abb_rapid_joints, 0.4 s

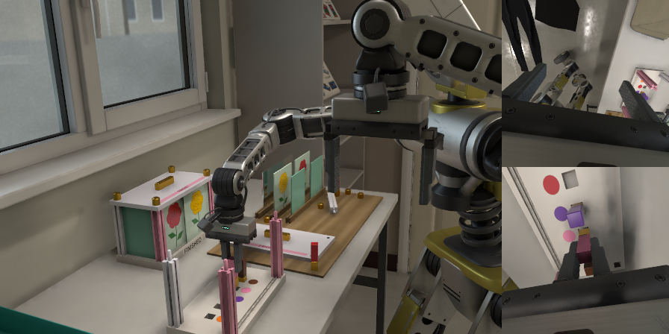R joints 83 37 -99 88 -95 76 0, 485 -182 82, 0 0 -100, 78 -62 0, 17. L joints 134 59 -103 100 -63 111 -92, 380 301 413, 0 0 -100, 71 -71 0, 110. Torso joints 402. Base. Camera 686 859 626, -23 -93 -28, -97 25 -4
T_ROB_R: MoveAbsJ [82.7,37.5,-99.3,87.7,-95.3,76.2,0.0], vmax, fine, tool0;
T_ROB_R: g_MoveTo 17.1;
T_ROB_L: MoveAbsJ [134.4,59.4,-103.1,99.9,-62.9,111.1,-91.9], vmax, fine, tool0;
T_ROB_L: g_MoveTo 110.0;
Set_torso [402.4];
Set_base [0.0,0.0,0.0];

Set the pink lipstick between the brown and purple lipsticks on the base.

T_ROB_R: MoveAbsJ [81.3,37.3,-99.8,87.3,-96.3,74.8,-0.4], vmax, fine, tool0;
T_ROB_R: g_MoveTo 0.1;
